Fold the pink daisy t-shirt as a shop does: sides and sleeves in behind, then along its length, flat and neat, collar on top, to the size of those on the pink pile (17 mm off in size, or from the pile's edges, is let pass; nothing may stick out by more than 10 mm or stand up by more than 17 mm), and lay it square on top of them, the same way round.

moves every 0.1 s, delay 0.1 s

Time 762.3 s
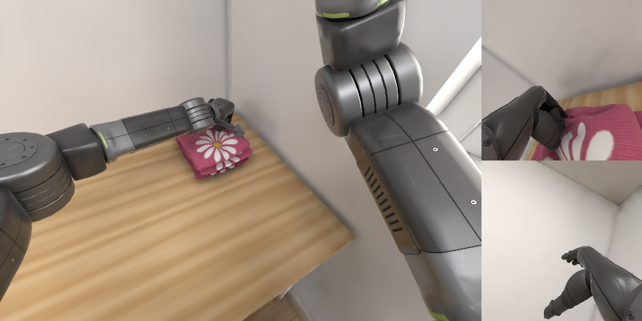C547 R467454345433534566476406524096t515488623i521604625m504606626r487607622l472603603e539530310 L491605390503592539461537416000t521456580i517451625m506457575r490460566l477461560e428555292

L497500497i501505498
L496500497i501506498
L496500497
L496500497i500504498
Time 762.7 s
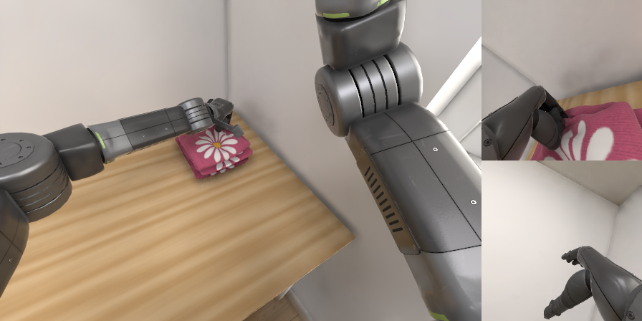C547 R467454345433534566476406524096t515488623i521604625m504606626r487607622l472603603e539530310 L490605390503592539461537416000t521456580i518453624m506457575r490460566l477461560e427555292

L497500497i500502499
L497500497
Li500503499
L498500498
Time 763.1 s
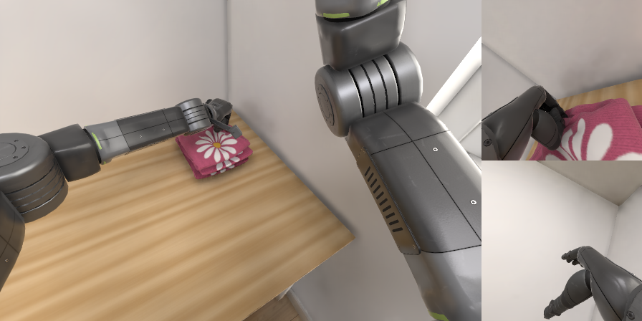C547 R467454345433534566476406524096t515488623i521604625m504606626r487607622l472603603e539530310 L489605389503592539461537416000t521456580i517453624m506457575r490460566l477461560e426555292

hold
Li500503499
hold
Li500503498
hold
Li500502499
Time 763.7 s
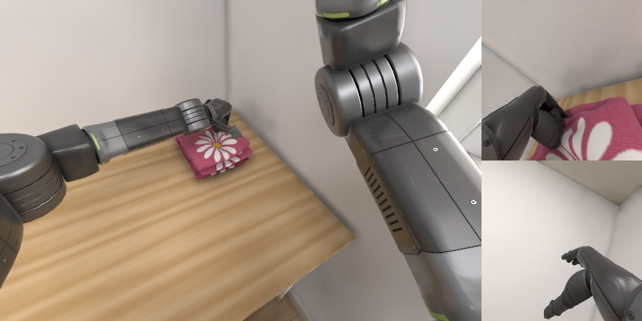C547 R467454345433534566476406524096t515488623i521604625m504606626r487607622l472603603e539530310 L489605389503592539461537416000t521456580i518454624m506457575r490460566l477461560e425555292

Li501505498
Li501506498
L499499499i501507497
L500498499
L500497499i501504498
L501496499i501504498
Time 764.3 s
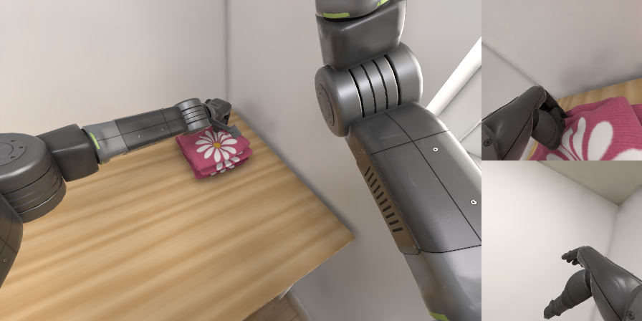C547 R467454345433534566476406524096t515488623i521604625m504606626r487607622l472603603e539530310 L488605389503592539461537416000t521456580i518458622m506457575r490460566l477461560e425555291

L502494499
L503493500i500503499
L502491500i499499501
L502490499i499495502
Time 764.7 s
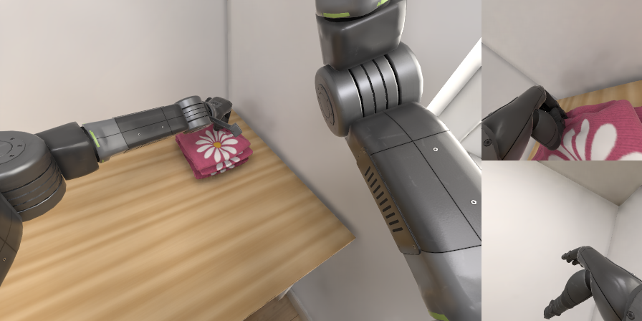C547 R467454345433534566476406524096t515488623i521604625m504606626r487607622l472603603e539530310 L489603389503592539461537416000t521456580i519461621m506457575r490460566l477461560e426554292

L503488499
L504488499i500498501
L504487499
L505488499499499500500
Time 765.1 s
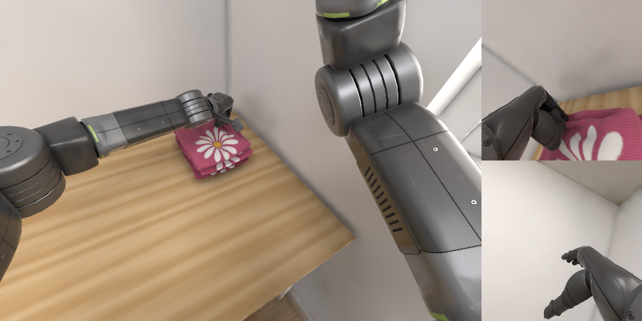C547 R467454345433534566476406524096t515488623i521604625m504606626r487607622l472603603e539530310 L490600389503592539461537416000t521457580i518456623m506457575r490460566l477461560e426552292

L506489498498498499500i499498501
L508490498497497499500i499498501
L509490497496496499500
L509491497496496499500
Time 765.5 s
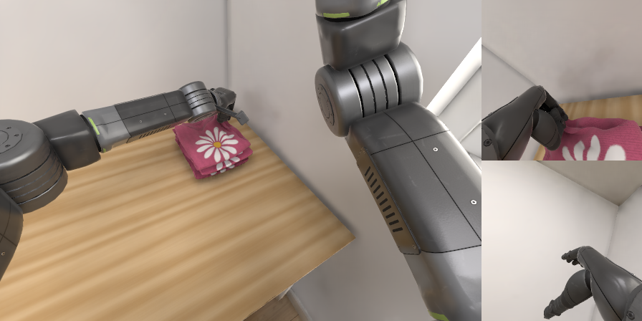C547 R467454345433534566476406524096t515488623i521604625m504606626r487607622l472603603e539530310 L492596389503593537463536414000t521456580i517453624m506457575r490460566l477461560e428550292

L509492497495495498500
L509494497496496498500
L508494497496497498500
L504496498498498499500
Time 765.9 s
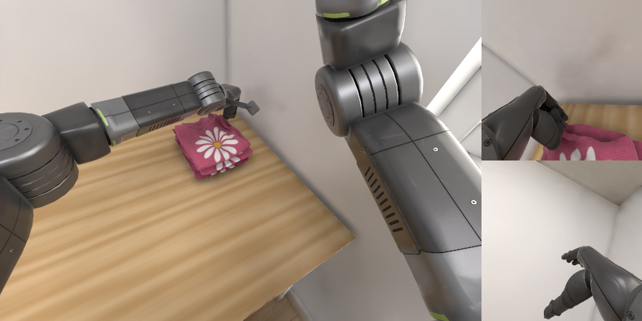C547 R467454345433534566476406524096t515488623i521604625m504606626r487607622l472603603e539530310 L496593388503595532469531410000t521456580i517454624m506457575r490460566l477461560e433548293

hold
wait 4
L499498499
hold
hold
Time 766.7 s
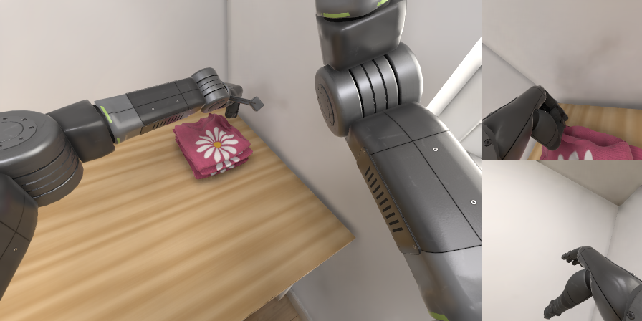C547 R467454345433534566476406524096t515488623i521604625m504606626r487607622l472603603e539530310 L497592388504595530471530409000t521456580i517454624m506457575r490460566l477461560e434547293

L499499499
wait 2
L496499499499501501500e500497500
L491499500499502502500e497497499
L487499502499503502500e495498499
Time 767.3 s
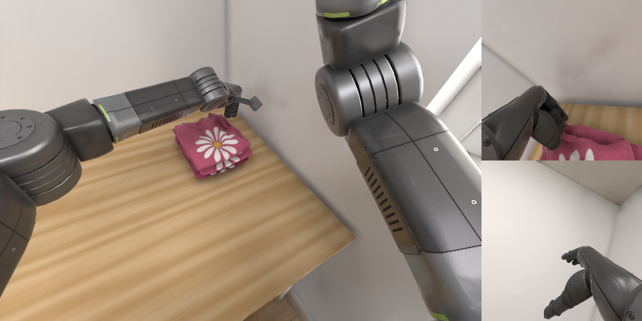C547 R467454345433534566476406524096t515488623i521604625m504606626r487607622l472603603e539530310 L496592388503596529470529409000t521456580i517454624m506457575r490460566l477461560e434547293

L485500502499504502500
L485502501499505502500
L485502501499504502500
L486503501499504502500
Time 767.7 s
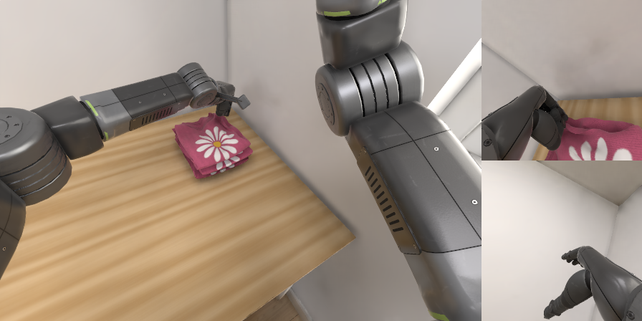C547 R467453345433534566476406524096t515488623i521604625m504606626r487607622l472603603e539530310 L490593389502596528464527410000t521456580i517454624m506457575r490460566l477461560e431546293

L488503501499503502500
L490504501499503502500
L493505500
L496506499
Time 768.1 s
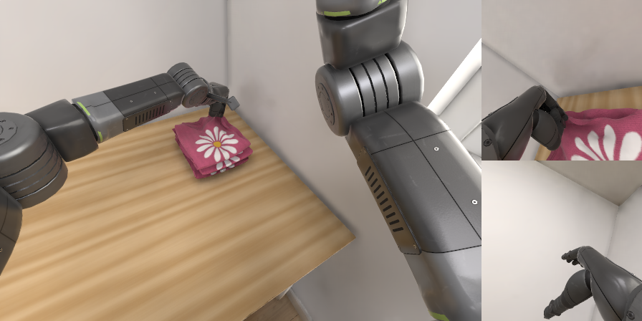C547 R467453345433534566476406524096t515488623i521604625m504606626r487607622l472603603e539530310 L486595390500596526460524412000t521456580i517454624m506457575r490460566l477461560e429548292

L498506499
L499507499
L500507499
L500507499
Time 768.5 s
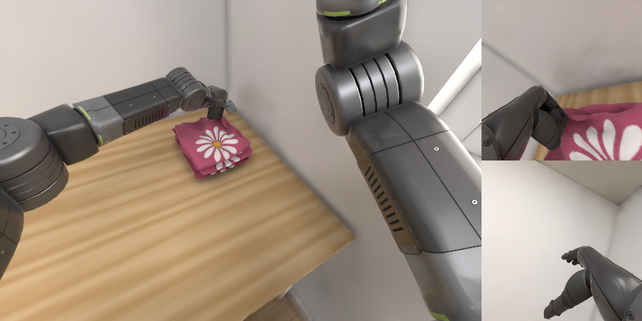C547 R467453345433534566476406524096t515488623i521604625m504606626r487607622l472603603e539530310 L485598390500597526460524412000t521456580i517454624m506457575r490460566l477461560e428549292

L500505499
hold
hold
L500499498
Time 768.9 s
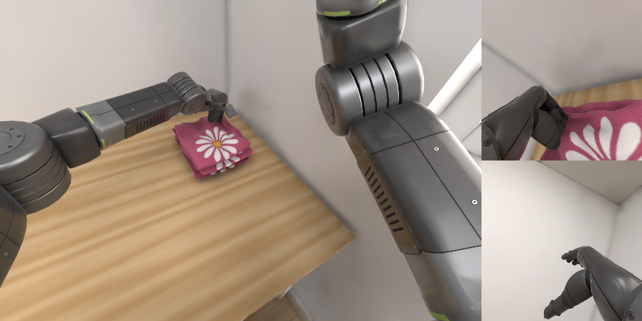C547 R467453345433534566476406524096t515488623i521604625m504606626r487607622l472603603e539530310 L485600390500597526460524412000t521456580i517454624m506457575r490460566l477461560e429551292

hold
hold
hold
hold
L501499498
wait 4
L500500499
L500501499
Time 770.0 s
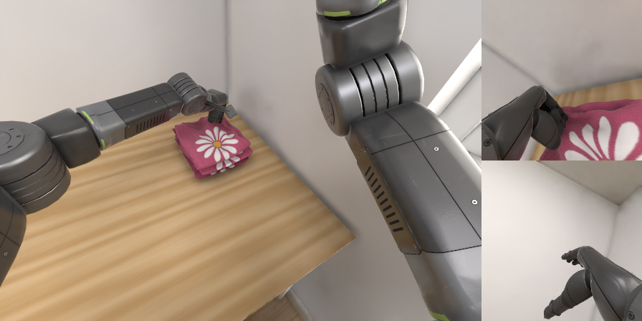C547 R467453345433534566476406524096t515488623i521604625m504606626r487607622l472603603e539530310 L485600390500597526460524412000t521456580i517454624m506457575r490460566l477461560e428551292

L500502499
L500502499
L500502499
L500502499
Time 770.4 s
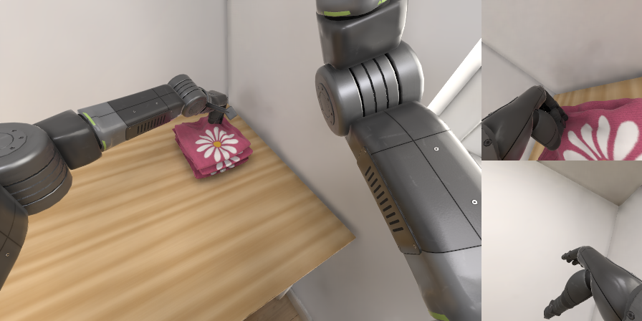C547 R467453345433534566476406524096t515488623i521604625m504606626r487607622l472603603e539530310 L485601390500597526460524412000t521456580i517454624m506457575r490460566l477461560e429551292

L500502499
L500502499
L500502499
L500502499
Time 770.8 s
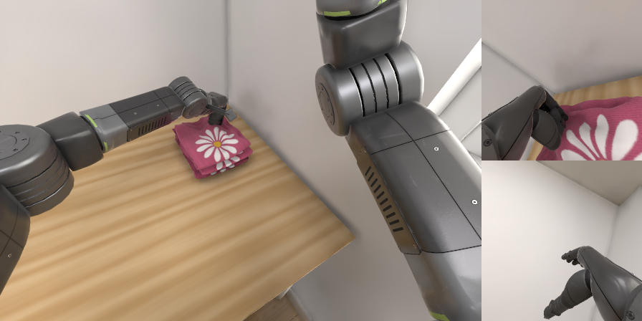C547 R467453345433534566476406524096t515488623i521604625m504606626r487607622l472603603e539530310 L485602390500597526460524412000t521456580i517454624m506457575r490460566l477461560e429552292

L500502498i500498501
hold
hold
L500498499
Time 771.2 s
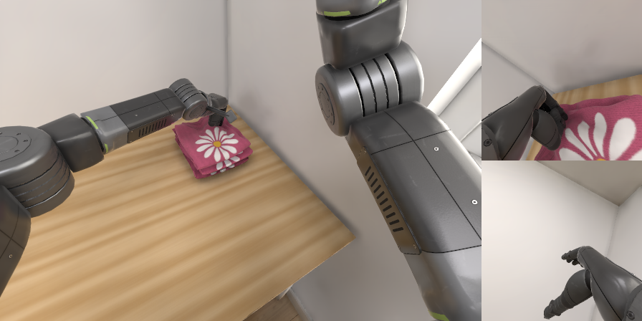C547 R467453345433534566476406524096t515488623i521604625m504606626r487607622l472603603e539530310 L485603390500597526460524412000t521456580i517452625m506457575r490460566l477461560e429553292

hold
Li499499500
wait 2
Li499500500
L501499499
Li500501500
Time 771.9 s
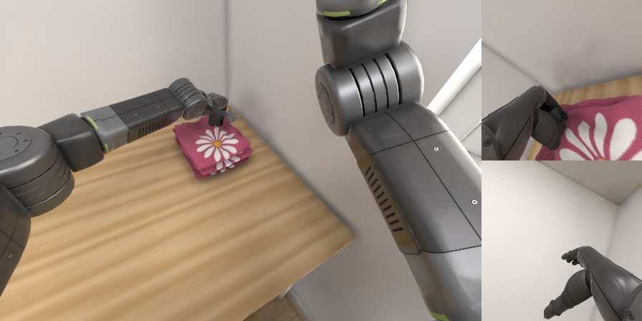C547 R467453345433534566476406524096t515488623i521604625m504606626r487607622l472603603e539530310 L485603390500597526460524412000t521456580i517452625m506457575r490460566l477461560e429553292

L502499500
L502499500
L503499500i500499500
L503499500
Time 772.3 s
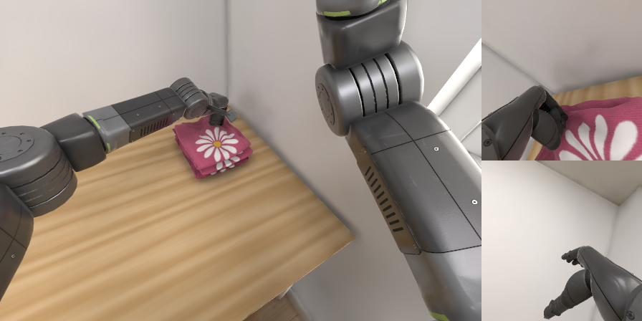C547 R467453345433534566476406524096t515488623i521604625m504606626r487607622l472603603e539530310 L486603390500597526460524412000t521456580i517453624m506457575r490460566l477461560e430553292

L503499501
L503499501
L503499501i499497501
L503499500
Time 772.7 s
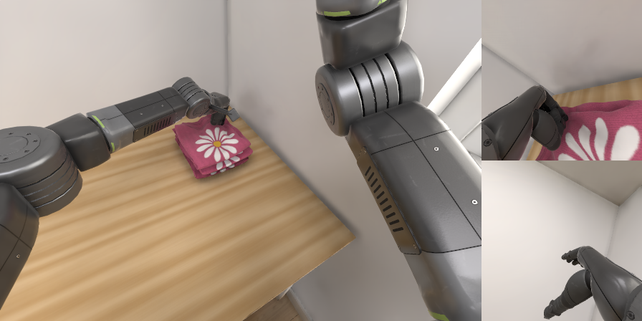C547 R467453345433534566476406524096t515488623i521604625m504606626r487607622l472603603e539530310 L487603391500597526460524412000t521456580i518455624m506457575r490460566l477461560e431553293

L503499500
L502499500i499496501
hold
L501499499
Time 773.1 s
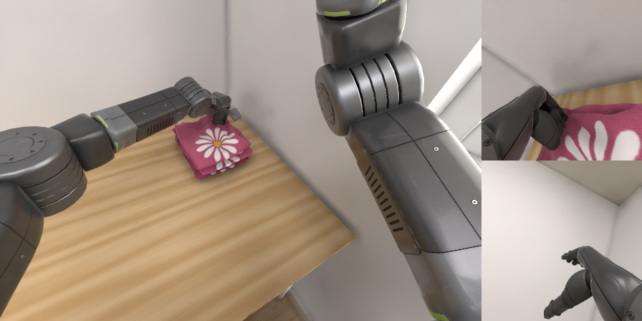C547 R467453345433534566476406524096t515488623i521604625m504606626r487607622l472603603e539530310 L488603392500597526460524412000t521456580i517453624m506457575r490460566l477461560e433553293

Li499496501
Li499495501
L500499499
Li499495502
Li499494502
L501499499i499496501
L502499500
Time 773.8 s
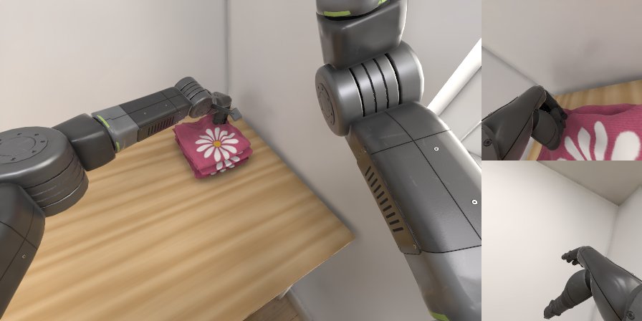C547 R467453345433534566476406524096t515488623i521604625m504606626r487607622l472603603e539530310 L488603392500597526460524412000t521456580i517449625m506457575r490460566l477461560e433554293

L503499501i500501500
L503499501
L503499500i500503499
L502499500
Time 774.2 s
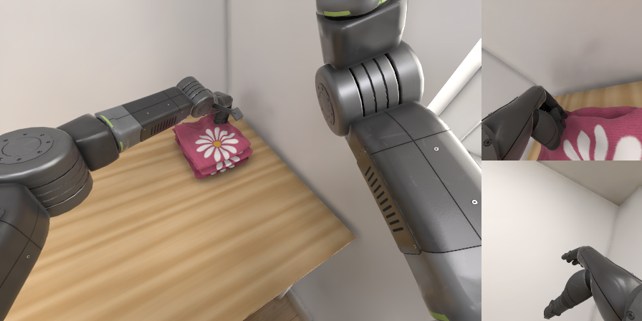C547 R467453345433534566476406524096t515488623i521604625m504606626r487607622l472603603e539530310 L489603392500597526460524412000t521456580i517449626m506457575r490460566l477461560e435554293

L502499500i500502499
Li500501500
Li500502500
Li500501500
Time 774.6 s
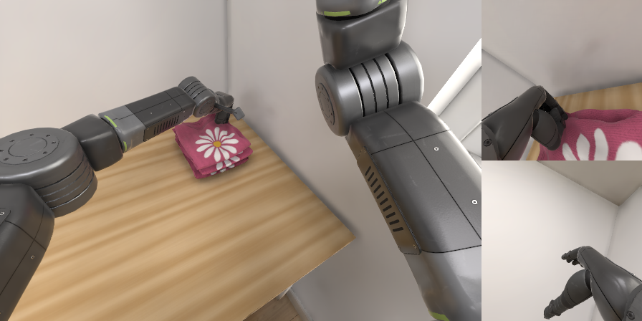C547 R467453345433534566476406524096t515488623i521604625m504606626r487607622l472603603e539530310 L490603393500597526460524412000t521456580i517451625m506457575r490460566l477461560e436554293

hold
hold
L501494499
L502490499
L502485498501501500500
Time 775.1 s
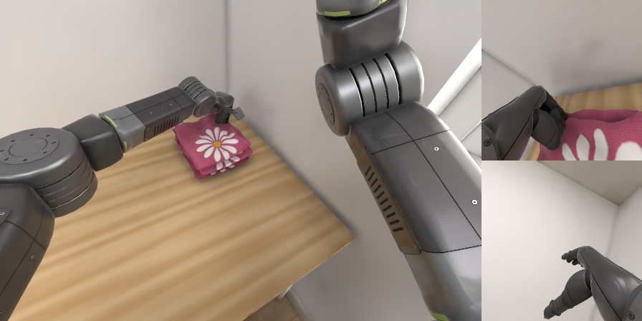C547 R467453345433534566476406524096t515488623i521604625m504606626r487607622l472603603e539530310 L490603393500597526460524412000t521456580i517452625m506457575r490460566l477461560e436554293

L502485497
L501486496
L502488494
L502490491
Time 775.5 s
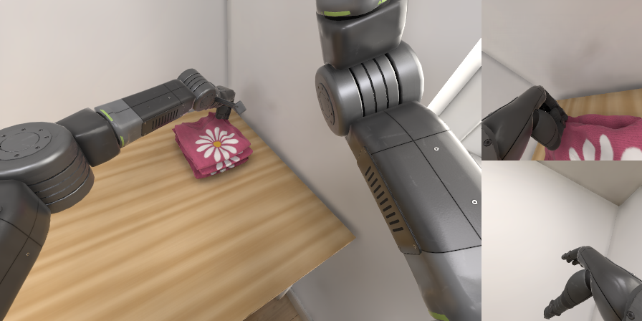C547 R467453345433534566476406524096t515488623i521604625m504606626r487607622l472603603e539530310 L491598392501596527459525412000t521456580i517452625m506457575r490460566l477461560e436552293

L503492486
L502494481
L502495477e483490497
L502496475
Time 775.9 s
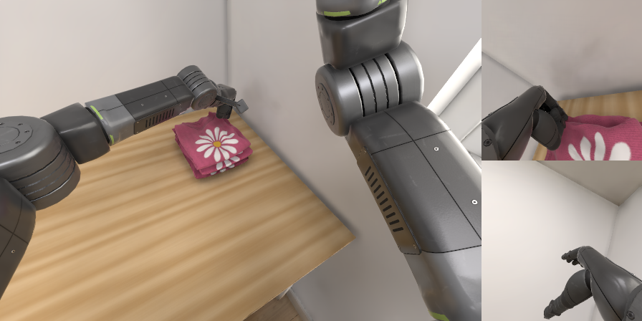C547 R467453345433534566476406524096t515488623i521604625m504606626r487607622l472603603e539530310 L492595388500596527459525412000t521456580i517452625m506457575r490460566l477461560e431549293

L502497474
L502498476
L501498479
L501499487
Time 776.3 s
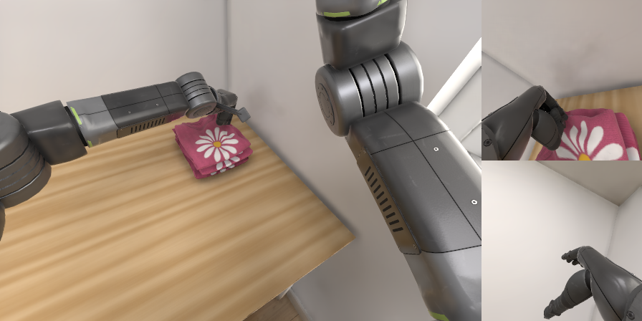C547 R467453345433534566476406524096t515488623i521604625m504606626r487607622l472603603e539530310 L492595380501596527459525412000t521456580i517452625m506457575r490460566l477461560e424546291

hold
L500499498
hold
hold
L500499497
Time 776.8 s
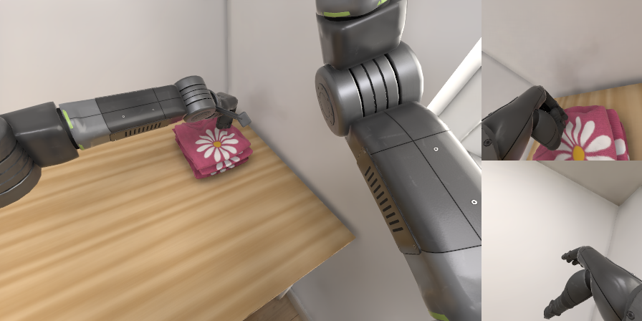C547 R467454345433534566476406524096t515488623i521604625m504606626r487607622l472603603e539530310 L492595376501596527459525412000t521456580i517452625m506457575r490460566l477461560e422546290

L501500494
L501502492499500500500
L501503491
L501504491
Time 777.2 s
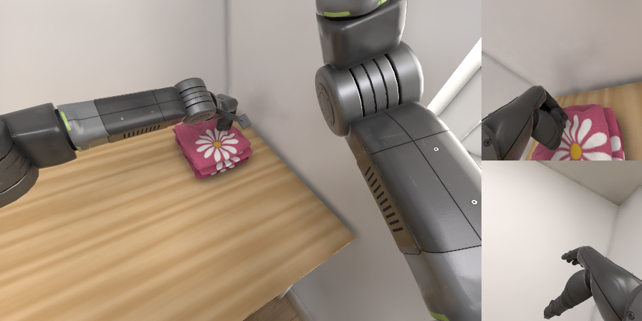C547 R467453345433534566476406524096t515488623i521604625m504606626r487607622l472603603e539530310 L493595374501597526459524412000t521456580i517452625m506457575r490460566l477461560e421546290

L502504491500499500500
L502505492
L501505494
L501506495e500500500
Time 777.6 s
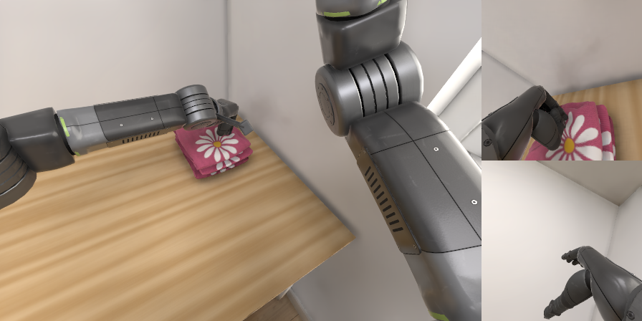C547 R467453345433534566476406524096t515488623i521604625m504606626r487607622l472603603e539530310 L493597371500597526460524412000t521456580i517452625m506457575r490460566l477461560e420547290

L501506497
L501505498
L501506499
L502506499
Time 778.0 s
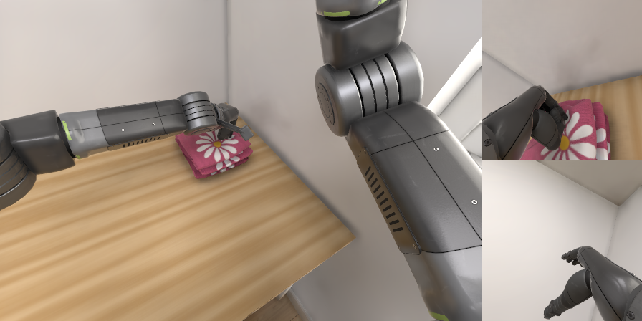C547 R467453345433534566476406524096t515488623i521604625m504606626r487607622l472603603e539530310 L493600370500597526460524412000t521456580i517452625m506457575r490460566l477461560e420547290

L502505499
L502504499
L501504500
hold
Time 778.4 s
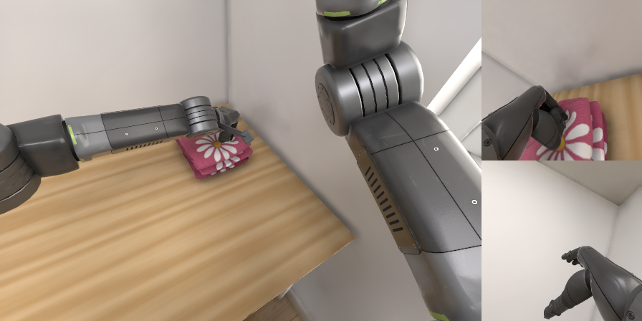C547 R467453345433534566476406524096t515488623i521604625m504606626r487607622l472603603e539530310 L494602370500597526460524412000t521456580i517452625m506457575r490460566l477461560e420549290

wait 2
L501499499
L501500499
L502500500
L502500500
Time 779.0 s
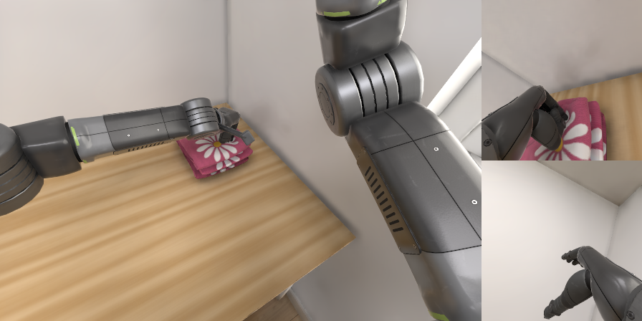C547 R467453345433534566476406524096t515488623i521604625m504606626r487607622l472603603e539530310 L494603371500597526460524412000t521456580i517452624m506457575r490460566l477461560e421549290

L503500500i500499500
L503500500
L503500501
L503500501
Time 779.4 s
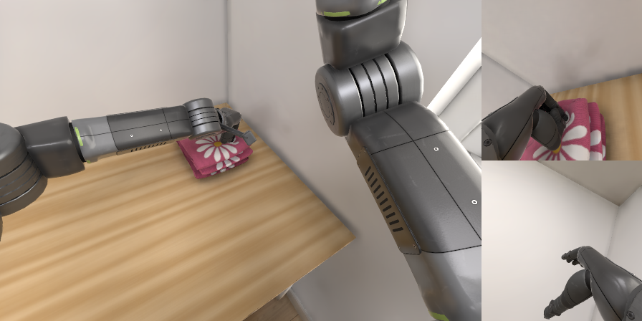C547 R467453345433534566476406524096t515488623i521604625m504606626r487607622l472603603e539530310 L495603371500597526460524412000t521456580i518454624m506457575r490460566l477461560e422550291

L504500501
L504500501500501500500
L504499501
L504499501
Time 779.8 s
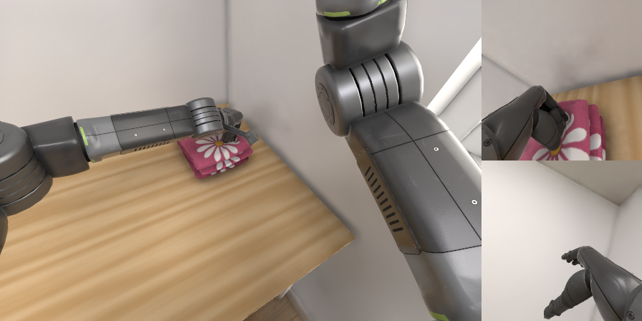C547 R467453345433534566476406524096t515488623i521604625m504606626r487607622l472603603e539530310 L497604372501597526459524412000t521456580i518455624m506457575r490460566l477461560e423550291

L504499501i499496501
L503500501
Li499495502
hold
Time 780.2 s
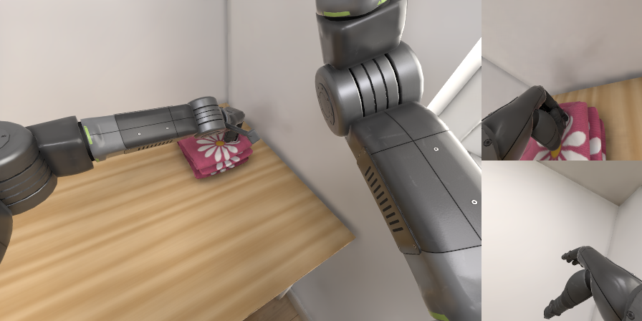C547 R467453345433534566476406524096t515488623i521604625m504606626r487607622l472603603e539530310 L498604373501597526459524412000t521456580i518455624m506457575r490460566l477461560e425550291

hold
Li499494502
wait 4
L500497499
L500494500i499497501
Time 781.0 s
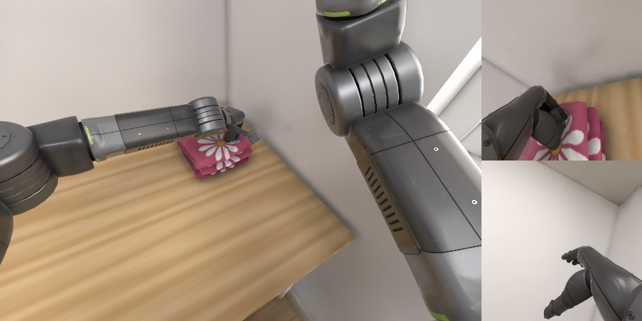C547 R467453345433534566476406524096t515488623i521604625m504606626r487607622l472603603e539530310 L498604373501597526459524412000t521456580i517451625m506457575r490460566l477461560e425550292

L500491500
L500489500i500499500
L500488499501499500500i500501500
L499487499i500503499
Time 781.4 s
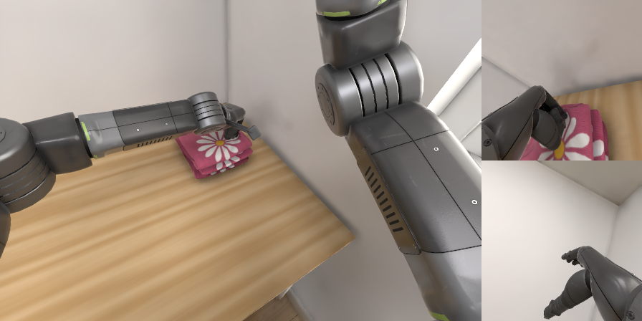C547 R467453345433534566476406524096t515488623i521604625m504606626r487607622l472603603e539530310 L498601373501597526459524412000t521456580i517449625m506457575r490460566l477461560e425549291

L499487500
L499486501500499500500i500502499
L500485503500498499500
L501485504499496498500e506491501
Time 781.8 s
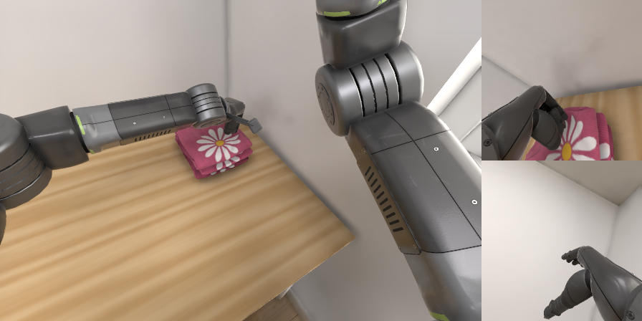C547 R467453345433534566476406524096t515488623i521604625m504606626r487607622l472603603e539530310 L497596373500596526461524411000t521456580i517452624m506457575r490460566l477461560e424547291

L502486506499495498500
L502486508498493498500
L503486509498492497500
L502487510498492497500
